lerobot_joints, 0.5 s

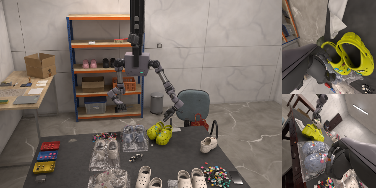R joints 0 -6 118 36 -79 -57, 474 -118 225, 31 18 -93, 48 82 32, 2, tips 15 33 108, 22 56 110, 5 45 62, -12 43 56, -28 40 51. L joints 20 31 76 72 -90 164, 552 367 191, 72 -57 -39, 64 33 69, 42, tips 15 -18 124, 23 -75 126, 5 -75 125, -11 -41 66, -27 -38 60. Torso joints 575. Base. Camera 2933 341 1478, -92 -9 -39, -10 99 1
{"right_j1.pos": 0.4, "right_j2.pos": -6.1, "right_j3.pos": 117.8, "right_j4.pos": 35.6, "right_j5.pos": -79.5, "right_j6.pos": -57.2, "right_grip.pos": 2, "right_thumb_x.pos": 15.0, "right_thumb_y.pos": 33.3, "right_thumb_z.pos": 108.2, "right_index_x.pos": 21.7, "right_index_y.pos": 56.4, "right_index_z.pos": 109.7, "right_middle_x.pos": 5.0, "right_middle_y.pos": 44.8, "right_middle_z.pos": 62.3, "right_ring_x.pos": -11.8, "right_ring_y.pos": 43.3, "right_ring_z.pos": 55.6, "right_little_x.pos": -27.7, "right_little_y.pos": 39.8, "right_little_z.pos": 50.9, "left_j1.pos": 20.3, "left_j2.pos": 31.4, "left_j3.pos": 76.2, "left_j4.pos": 72.1, "left_j5.pos": -90.2, "left_j6.pos": 164.4, "left_grip.pos": 43, "left_thumb_x.pos": 15.3, "left_thumb_y.pos": -18.3, "left_thumb_z.pos": 124.2, "left_index_x.pos": 23.0, "left_index_y.pos": -75.2, "left_index_z.pos": 125.5, "left_middle_x.pos": 5.0, "left_middle_y.pos": -74.7, "left_middle_z.pos": 124.9, "left_ring_x.pos": -11.4, "left_ring_y.pos": -40.5, "left_ring_z.pos": 65.7, "left_little_x.pos": -27.1, "left_little_y.pos": -37.9, "left_little_z.pos": 59.6, "t1.pos": 575.2, "forward.pos": 0.0, "left.pos": 0.0, "turn_left.pos": 0.0}

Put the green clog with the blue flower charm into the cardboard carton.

{"right_j1.pos": 0.4, "right_j2.pos": -6.2, "right_j3.pos": 117.8, "right_j4.pos": 35.4, "right_j5.pos": -79.5, "right_j6.pos": -57.3, "right_grip.pos": 0, "right_thumb_x.pos": 17.1, "right_thumb_y.pos": 42.7, "right_thumb_z.pos": 102.8, "right_index_x.pos": 21.6, "right_index_y.pos": 50.9, "right_index_z.pos": 107.2, "right_middle_x.pos": 5.0, "right_middle_y.pos": 44.8, "right_middle_z.pos": 62.3, "right_ring_x.pos": -11.7, "right_ring_y.pos": 43.4, "right_ring_z.pos": 55.6, "right_little_x.pos": -27.5, "right_little_y.pos": 39.9, "right_little_z.pos": 50.8, "left_j1.pos": 20.3, "left_j2.pos": 31.4, "left_j3.pos": 76.2, "left_j4.pos": 72.1, "left_j5.pos": -90.2, "left_j6.pos": 164.3, "left_grip.pos": 44, "left_thumb_x.pos": 15.3, "left_thumb_y.pos": -18.1, "left_thumb_z.pos": 125.0, "left_index_x.pos": 23.0, "left_index_y.pos": -75.1, "left_index_z.pos": 125.1, "left_middle_x.pos": 5.0, "left_middle_y.pos": -74.8, "left_middle_z.pos": 124.9, "left_ring_x.pos": -11.3, "left_ring_y.pos": -40.7, "left_ring_z.pos": 65.4, "left_little_x.pos": -27.1, "left_little_y.pos": -37.8, "left_little_z.pos": 58.8, "t1.pos": 575.2, "forward.pos": -6.5, "left.pos": -25.9, "turn_left.pos": -0.2}
